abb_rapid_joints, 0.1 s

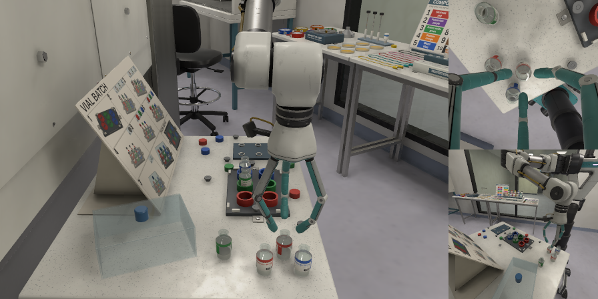R joints 91 46 -114 110 -98 68 57, 419 -147 82, 0 0 -100, -99 -16 0, 39, tips 0 -26 199, 22 13 199, -23 13 200. Torso joints 488. Base. Camera 709 395 536, -27 -85 -45, -95 31 -1
MoveAbsJ [91.4,45.7,-113.9,110.2,-97.9,68.2,56.5], vmax, fine, tool0;
g_MoveTo 38.8;
Set_thumb [0.0,-25.9,199.2];
Set_index [22.0,12.5,199.4];
Set_middle [-22.7,13.0,199.6];
Set_torso [487.8];
Set_base [0.0,0.0,0.0];

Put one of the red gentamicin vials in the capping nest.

MoveAbsJ [90.2,45.4,-114.2,109.4,-99.0,67.2,56.4], vmax, fine, tool0;
Set_thumb [0.0,-25.3,199.1];
Set_index [22.3,12.3,199.5];
Set_middle [-22.2,12.3,199.6];
